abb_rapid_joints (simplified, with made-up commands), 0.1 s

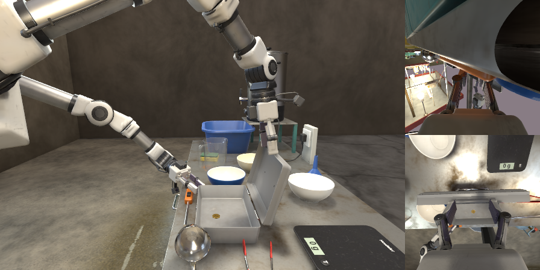R joints 125 23 76 154 42 -137, 647 -464 1128, 10 -10 -99, -71 -71 0, 70. L joints 70 -23 29 90 -61 43, 587 -220 943, -3 -97 -24, 100 -3 0, 22. Torso joints 845. Camera 68 -791 1308, 68 70 -22, 72 -69 -2
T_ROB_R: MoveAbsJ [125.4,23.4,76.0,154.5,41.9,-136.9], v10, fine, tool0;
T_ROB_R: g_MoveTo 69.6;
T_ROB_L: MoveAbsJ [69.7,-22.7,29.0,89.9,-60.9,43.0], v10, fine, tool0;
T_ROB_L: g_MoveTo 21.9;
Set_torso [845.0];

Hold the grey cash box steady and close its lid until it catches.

T_ROB_R: MoveAbsJ [127.6,23.0,80.4,152.6,40.2,-134.1], v200, fine, tool0;
T_ROB_R: g_MoveTo 55.5;
T_ROB_L: MoveAbsJ [69.9,-22.6,29.4,90.1,-60.9,42.7], v20, fine, tool0;
